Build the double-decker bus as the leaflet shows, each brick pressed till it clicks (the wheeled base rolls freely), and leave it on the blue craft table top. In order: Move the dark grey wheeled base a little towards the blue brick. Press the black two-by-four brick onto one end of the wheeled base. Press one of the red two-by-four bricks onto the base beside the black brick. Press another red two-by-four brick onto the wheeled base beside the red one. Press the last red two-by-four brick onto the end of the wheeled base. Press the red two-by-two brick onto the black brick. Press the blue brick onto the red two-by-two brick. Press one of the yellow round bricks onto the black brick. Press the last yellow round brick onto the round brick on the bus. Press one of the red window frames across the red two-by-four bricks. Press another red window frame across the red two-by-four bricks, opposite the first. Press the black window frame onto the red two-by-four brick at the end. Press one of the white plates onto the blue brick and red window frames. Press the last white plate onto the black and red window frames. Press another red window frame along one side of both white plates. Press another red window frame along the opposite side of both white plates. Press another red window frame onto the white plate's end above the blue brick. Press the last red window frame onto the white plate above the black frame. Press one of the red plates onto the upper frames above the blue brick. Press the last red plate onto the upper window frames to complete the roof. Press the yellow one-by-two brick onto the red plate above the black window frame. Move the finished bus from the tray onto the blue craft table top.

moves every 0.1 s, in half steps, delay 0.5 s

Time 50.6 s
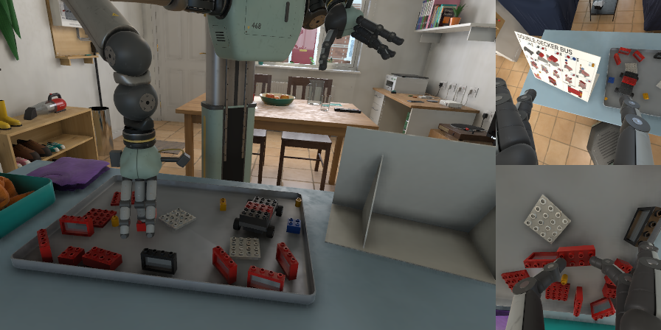C522 R453584387500600500522500402036t500472645i523589639m500525646r477588640e405472427 L563504435519576438402522497126t500576645i523397629m500426647r477397629e605412510

R581484531500464500500i500499500
R580484533500464500500
R578484532500464500500
R579486530500466500500i500496502e564496473
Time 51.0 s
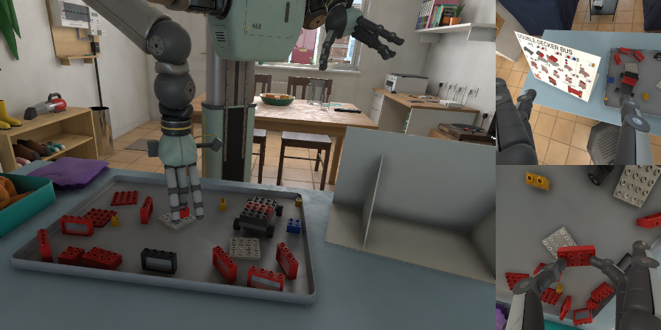C522 R470580393500600500547500412036t500472645i523585642m500525646r477581643e412471421 L563504435519576439402522497126t500576645i523397629m500426647r477397629e605412510

R581488531500464500500e569490473
R578494532498464499500
R576500531498464499500
R571506528501464498500
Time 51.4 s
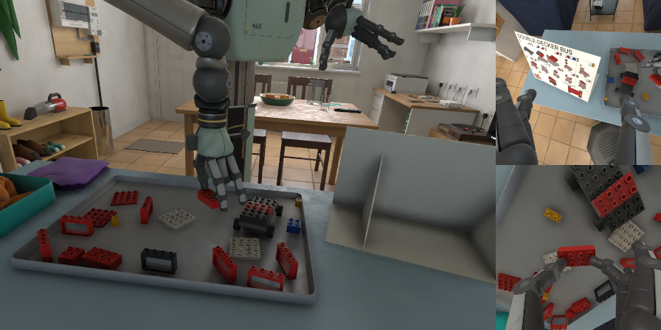C522 R487577400500600500569500427036t500472645i523584642m500525646r477581643e423471415 L563504435519576439402522497126t500576645i523397629m500426647r477397629e604412510

R559518525500466500500
R539520516500472500500
R522518509500480500500
R508512506
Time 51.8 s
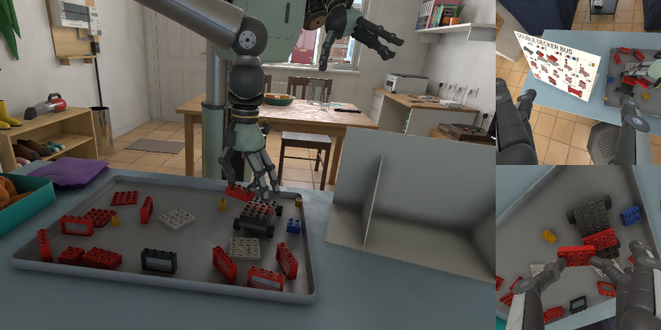C522 R504576406501600499586499449036t500472645i523582643m500525646r477581643e438470410 L563504435519576438402522497126t500576645i523397629m500426647r477397629e604412511

R503506504
hold
hold
hold
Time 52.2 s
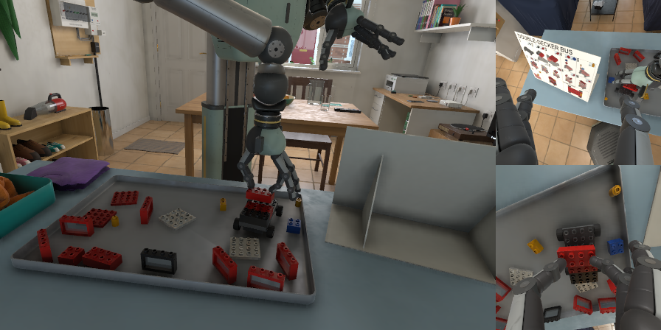C522 R513580409501600500595500468036t500472645i523582643m500525646r477581643e448473409 L563504435519576439402522497126t500576645i523397629m500426647r477397629e604412511

R505504498499498502500
R507510495498498504500
R505510496
R501506498499500502500
R498504499
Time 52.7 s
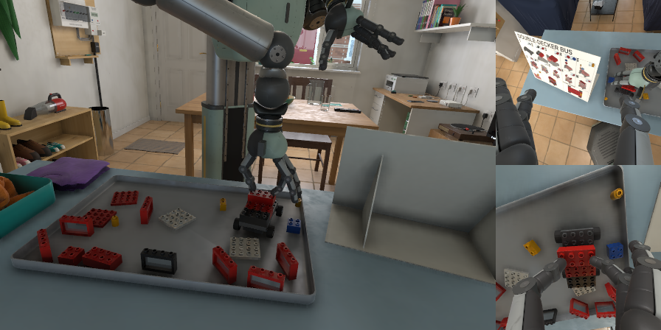C522 R514581409501600500595499468036t500472645i523582643m500525646r477581643e448473409 L563504435519576438402522497126t500576645i523397629m500426647r477397629e604412511

hold
R499502502
R499502502
R496502503
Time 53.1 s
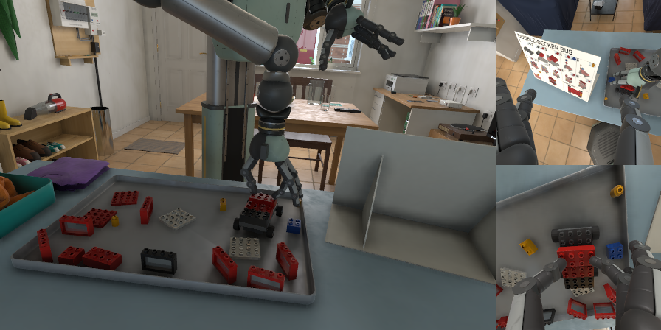C522 R515583408499600499595501469036t500472645i523582643m500525646r477581643e451474408 L563504435519576439402522497126t500576645i523397629m500426647r477397629e604412511

hold
Ri500498501m500492498
R502500501r500499501
R504500500i500498501
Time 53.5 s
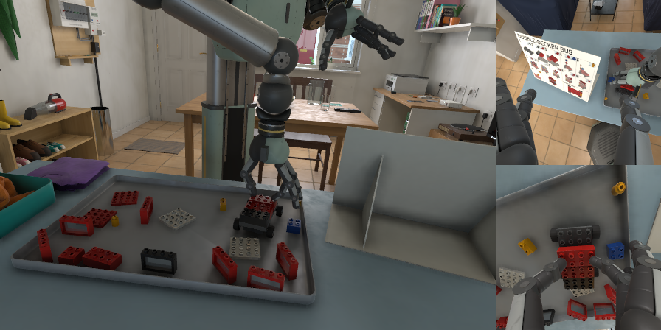C522 R514584408499600499595501469036t500472645i523582643m500525646r477581643e451475408 L563504435519576438402522497126t500576645i523397629m500426647r477397629e604412511

R506500501t500506498i500498501m500490497r500498501
R504500502t500508498m500489497
R500500504t500510498i500498501m500487496
R498500504t500511497m500485495
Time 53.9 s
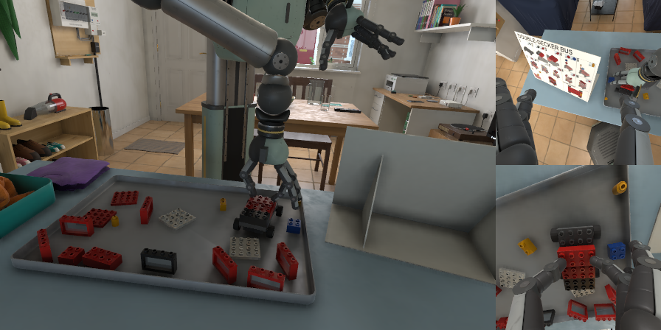C522 R514584408499600499595501469036t500472645i523581644m500525646r477581643e451475408 L563504435519576438402522497126t500576645i523397629m500426647r477397629e604412511

R496502503t500513496m500483494r500499500
R498504504
R501506503t500512497
R501512503e512500499
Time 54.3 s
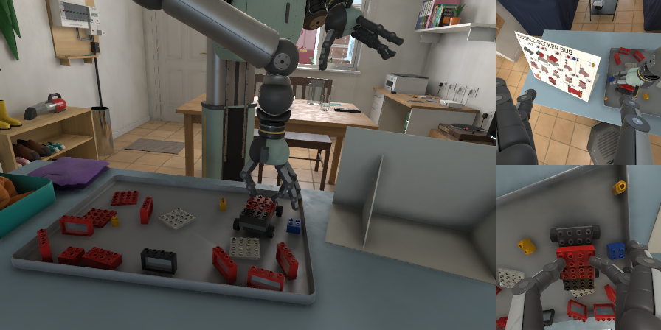C522 R514584408499600499595501469036t500471645i523579645m500524646r477578645e452475408 L563504435519576438402522497126t500576645i523397629m500426647r477397629e604412511

R501520503e513508500
R499524502e506512501
R499528502
R499528502
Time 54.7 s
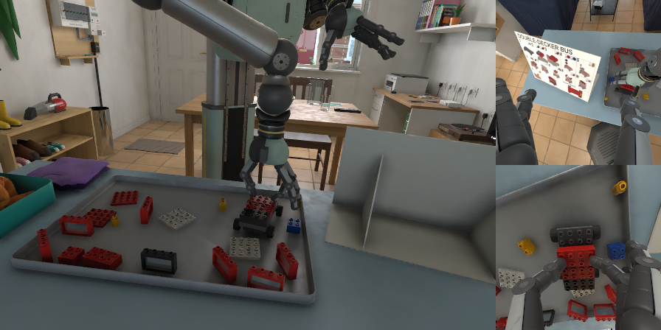C522 R514584408499600499595501469036t500472644i523578645m500525646r477577645e451475408 L563504435519576438402522497126t500576645i523397629m500426647r477397629e604412511

R498530504
hold
R496528503
R496518503
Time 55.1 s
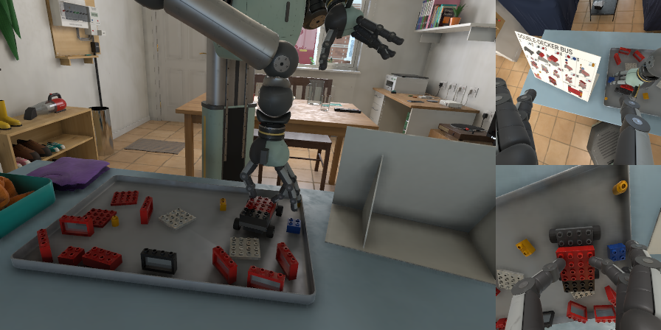C522 R514586408499600499595501469036t500470644i523578645m500524645r477577645e453475408 L563504436519576438402522497126t500576645i523397629m500426647r477397629e604412510

R496510503
R496504503
R498498504
hold
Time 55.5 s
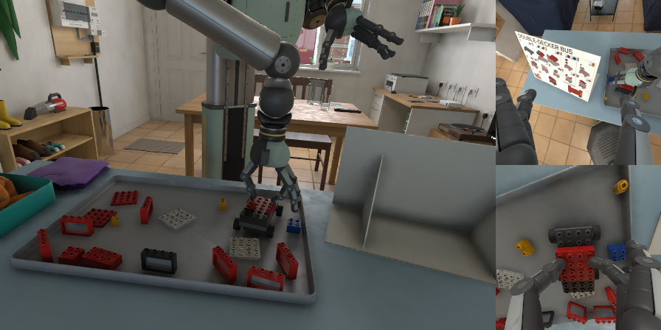C522 R515586408498600499595502469036t500470644i523578645m500524645r477577645e454475408 L563504436519576438402522497126t500576645i523397629m500426647r477397629e604412510

hold
hold
hold
hold
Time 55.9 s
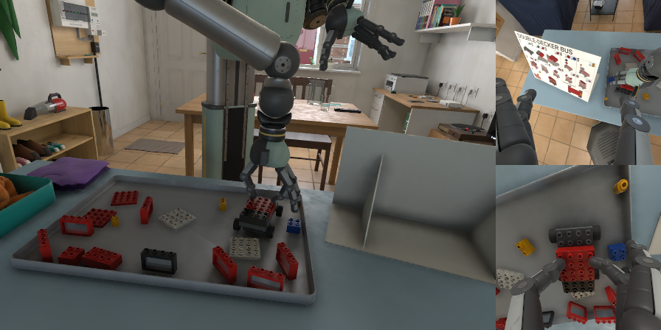C522 R514586407498600500595502469036t500471644i523578645m500524645r477577645e453475408 L563504435519577439402522497126t500576645i523397629m500426647r477397629e604412510

Rm500483495
Rt500508498i500506497m500489497r500507497
Rt500499500i500514492m500499500r500516492
Rt500494501i500523485m500507501r500520488
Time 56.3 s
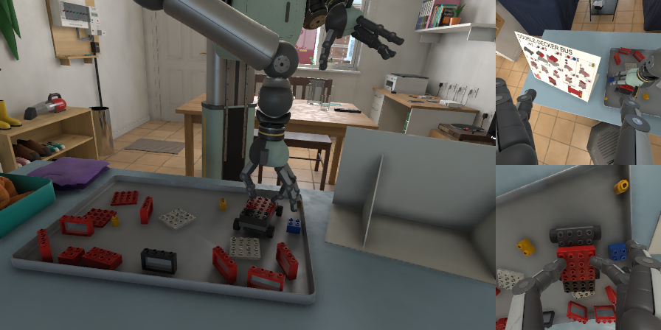C522 R514585408498600499595501469036t500472644i523578645m500525646r477577645e452475408 L563504435519576438402522497126t500576645i523397629m500426647r477397629e604412510

R501500503t500493501m500509501r500516490
Rt500492501i500512491m500510501r500512491
Rm500506500
Rt500494500m500501500
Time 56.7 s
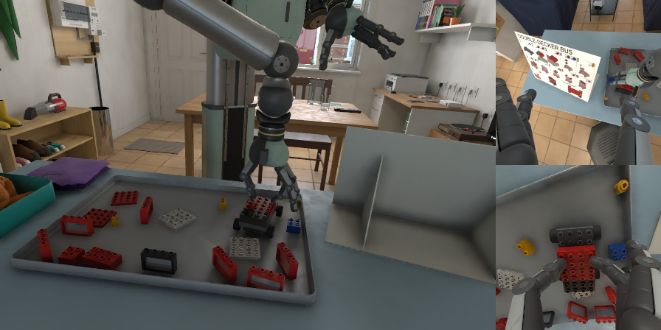C522 R514585408498600499595501469036t500472644i523583643m500525646r477584642e452475408 L563504435519576438402522497126t500576645i523397629m500426647r477397629e604412510

R499498502t500496500
R492490498t500498500
R482480491500498500500t500501500m500498500
R466476482500490500500t500506500m500495500
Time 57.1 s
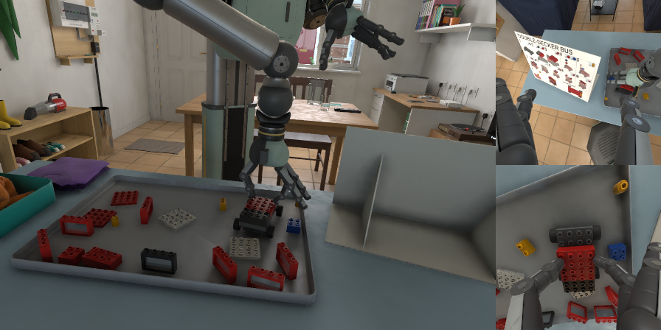C522 R514586408499600499595501469049t500467645i523602630m500533647r477601631e452475408 L563504435519576439402522497126t500576645i523397629m500426647r477397629e604412510

R450478474500482500500t500510500m500492500
R440484468500472500500t500512500m500490500
R439488466500466500500t500512500m500495500e452482509
R438494467500464500500t500505500m500495500e457482509
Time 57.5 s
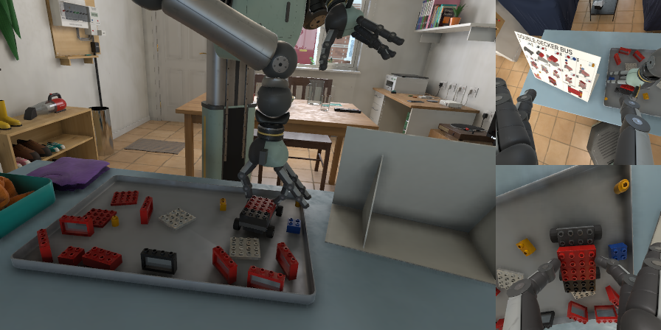C522 R512584406499600499595501470053t500463645i523602630m500533647r477602629e450474408 L563504435519576439402522497126t500576645i523397629m500426647r477397629e604412510

R439496466500464500500t500505500m500496500
R438498467500464500500t500503499m500493498
R439496466500464500500t500501500m500499500
R439498466500464500500t500503499m500496499
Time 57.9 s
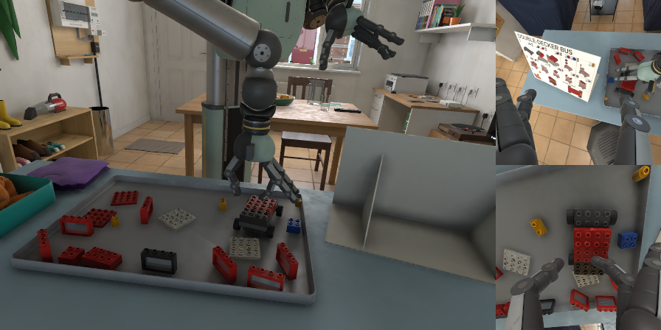C522 R502581401499600499599501485036t500472645i523602630m500525647r477602629e438470410 L563504435519576438402522497126t500576645i523397629m500426647r477397629e604412510

R437500465500462500500t500507498i500498502m500491497r500498502
R438502467500462500500t500501500i500501499m500499500r500500499
R440500468499464502500i500501499m500503501
R439500466499464502500
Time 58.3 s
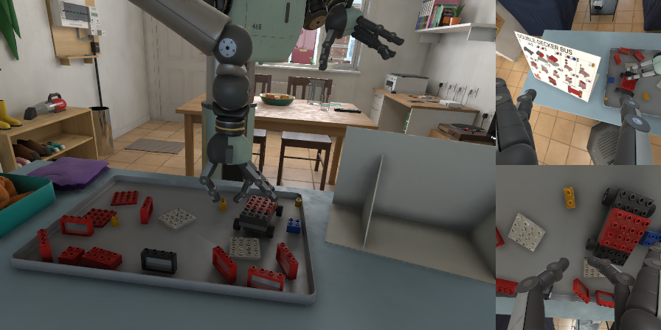C522 R489580393500600499599500512025t500477645i523602630m500520646r477602629e428468413 L563504435519576438402522497126t500576645i523397629m500426647r477397629e604412511

R439500466500462500500r500504496
R439498466500462500500r500504496
R438498467500464500500r500504496
R438500467500464500500
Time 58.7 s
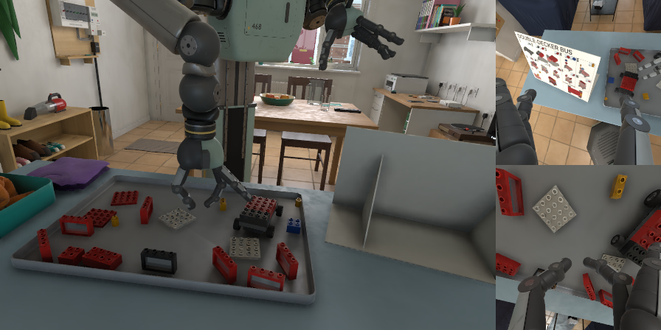C522 R475581385500600500592500539017t500480644i523601630m500515645r477601631e420468417 L563504435519576439402522497126t500576645i523397629m500426647r477397629e604412511

R440502468500464500500
R441502466500464500500e490512506 Le502502496
R441502466499464502500r500504496
R438504467499464502500
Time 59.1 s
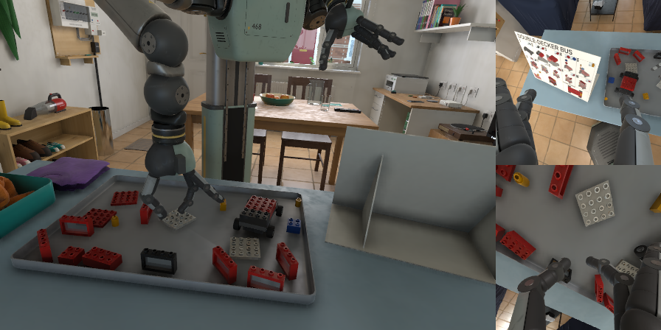C522 R460581376500600500576500565023t500479645i523601630m500520646r477599632e415468419 L563504435519576439402522497126t500576645i523397629m500426647r477397629e605412511

R443504467498464499500
R450506474498466499500
R463508480499472502500r500504496
R480504492499484502500
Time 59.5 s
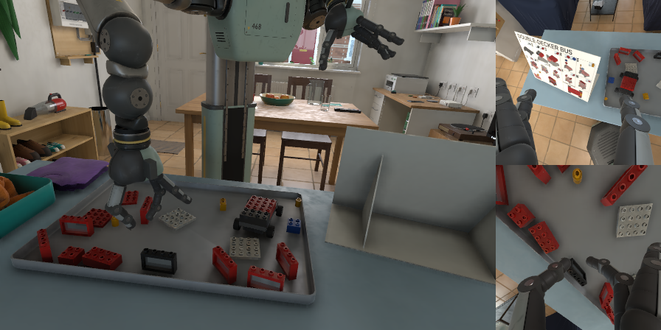C522 R448582369500600500558499581023t500479645i523601630m500520646r477598633e413469421 L563504435519576439402522497126t500576645i523397629m500426647r477397629e605412510

R494500499
hold
R501498503500500500500r500504496
hold
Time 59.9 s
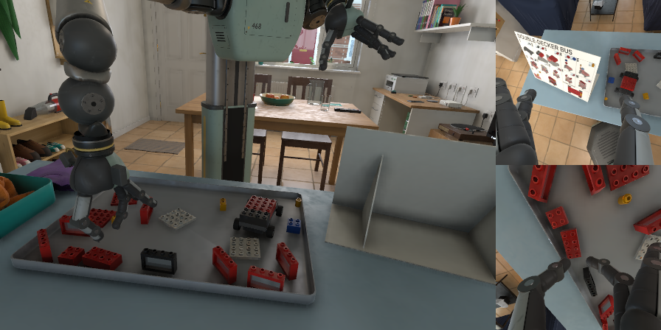C522 R437584362500600500535500594023t500479645i523601630m500520646r477598633e413470421 L563504435519576439402522497126t500576645i523397629m500426647r477397629e605412510

Rr500506494
R501498503
hold
R501500503r500504496
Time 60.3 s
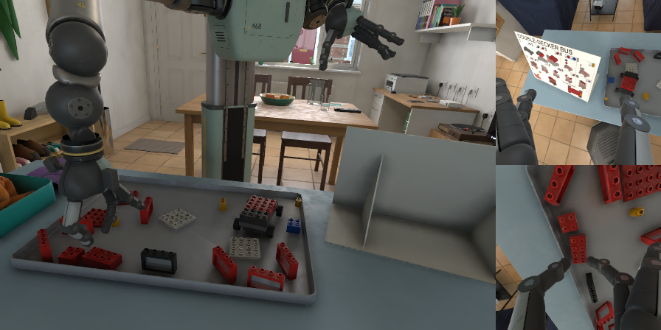C522 R435584361500600500531500595023t500479645i523601630m500520646r477598633e413470420 L563504435519576438402522497126t500576645i523397629m500426647r477397629e605412511

R503508504
R503516504
R503524504
R501528503
R501524503r500504496
R501518503
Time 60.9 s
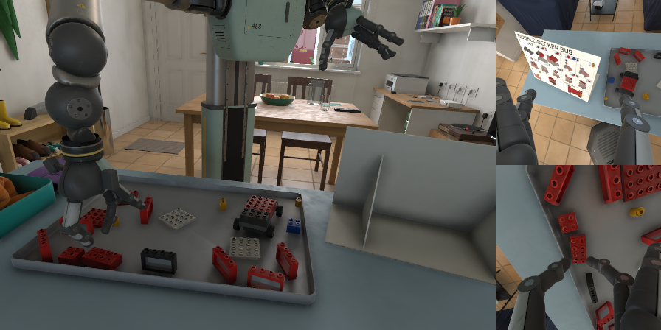C522 R435585361500600500531500595023t500479645i523601630m500520646r477599632e414471420 L563504435519576439402522497126t500576645i523397629m500426647r477397629e605412510

R501510503
R500504504
R501500503r500504496
hold
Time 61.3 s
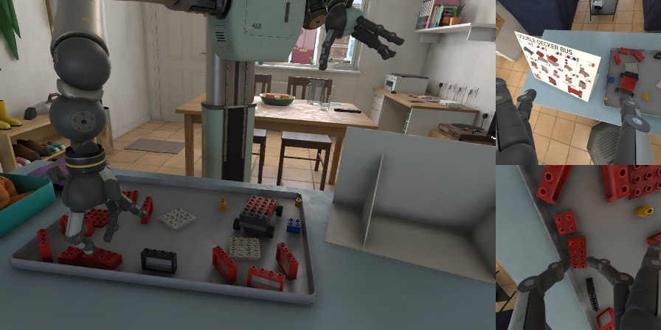C522 R435591361500600500531500595023t500479645i523601630m500520646r477598633e416474419 L563504435519576439402522497126t500576645i523397629m500426647r477397629e605412510

hold
Rt500501500m500499500
Rt500504500m500496500
hold
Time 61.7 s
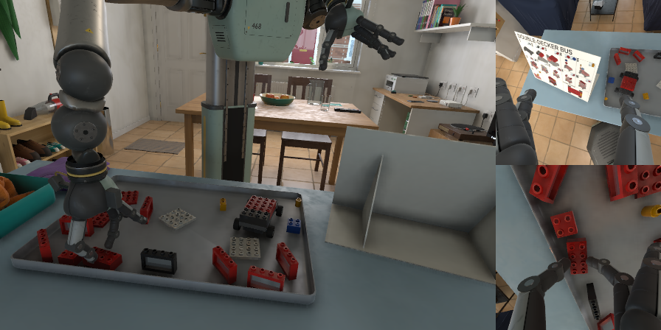C522 R435593361500600500531500595023t500479645i523601630m500520646r477598633e417475419 L563504435519576439402522497126t500576645i523397629m500426647r477397629e605412510

Rt500504500m500496500
Rt500504500m500496500
Rt500504500m500496500
Rt500504500m500496500
Rt500504500m500502500
Rt500504500
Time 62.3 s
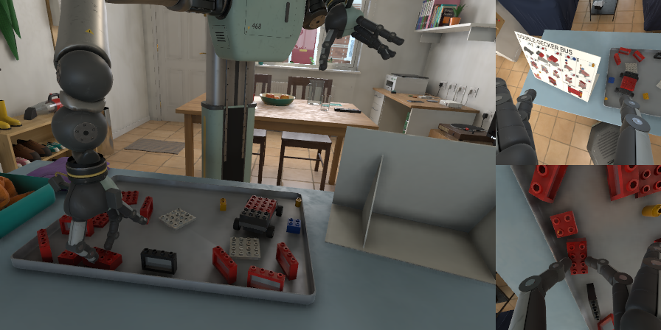C522 R435593361500600500531500595017t500482645i523601630m500517646r477598633e417475419 L563504435519576439402522497126t500576645i523397629m500426647r477397629e605412510

Rt500504500
Rt500504500m500501500
Rt500504500
Rt500505500
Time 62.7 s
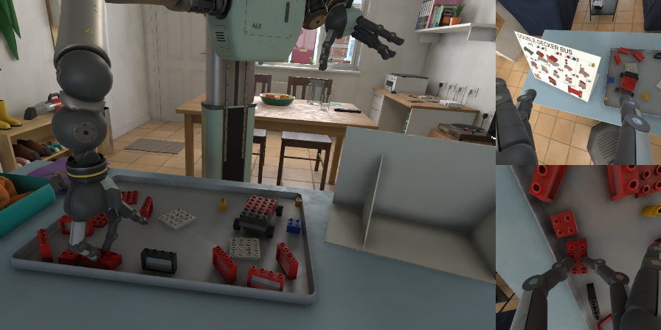C522 R435593361500600500531500595010t500486645i523601630m500513647r477598633e417475419 L563504435519576439402522497126t500576645i523397629m500426647r477397629e605412510

Rt500502499i500501499m500495499
R501496503t500504498i500499501m500491497r500502498
R503488506i500498502r500501499
R511476510t500504498i500497503m500492497r500500499
R524464519t500505497i500496503m500491496r500499500
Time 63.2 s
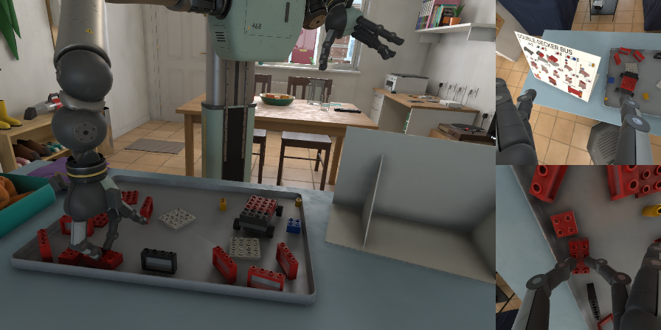C522 R435593361500600500531500595009t500490645i523601630m500517647r477598633e417475419 L563504435519576439402522497126t500576645i523397629m500426647r477397629e605412510

R537456529t500506497i500496503m500490496r500499500
R559454542t500507497i500496503m500489496
R576458554i500494504m500487495r500501499
R587466562t500508496i500493505m500486494r500502499
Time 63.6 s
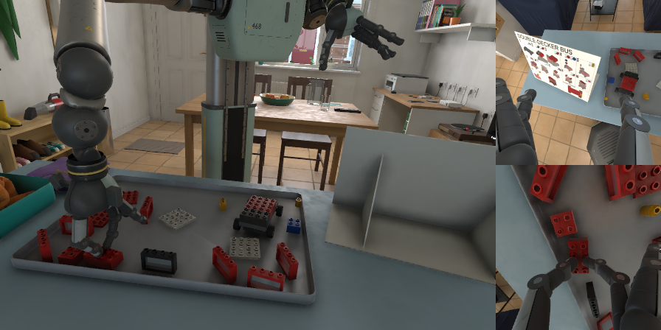C522 R436591362500600500531500595006t500491645i523599632m500514646r477596635e416473419 L563504435519576439402522497126t500576645i523397629m500426647r477397629e605412510

R588476565t500509495i500493504m500485493r500501499
R592482566t500510495i500493504m500484493r500501499
R590484565t500511495i500494503m500483492r500499500
R592486566i500493504r500496503
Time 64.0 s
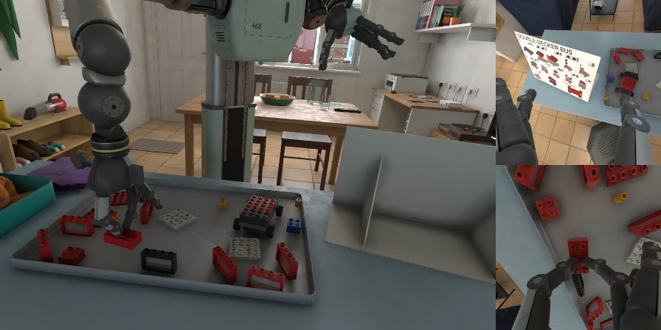C522 R448582370500600500531500595006t500490644i523594636m500514646r477590639e412470422 L563504435519576439402522497126t500576645i523397629m500426647r477397629e605412511

R590486565i500493503r500494504
R591486564e552498473
R593488565i500496502r500499500e560494473 Le499500497
R591488564r500500499e567496472
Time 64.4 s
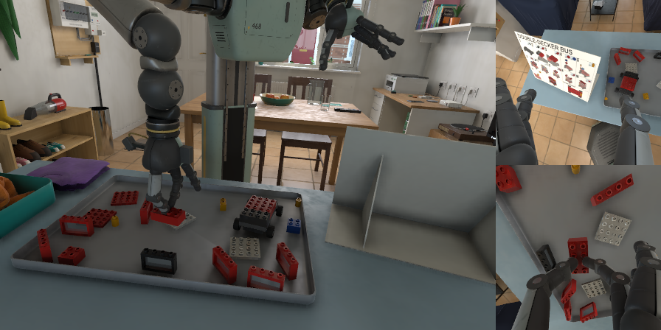C522 R467578384500600500531500595006t500490644i523586641m500514646r477590639e414469420 L563504435519576439402522497126t500576645i523397629m500426647r477397629e605412510

R588490565r500499500
R592496566r500496502
R588504565r500494503
R574512553
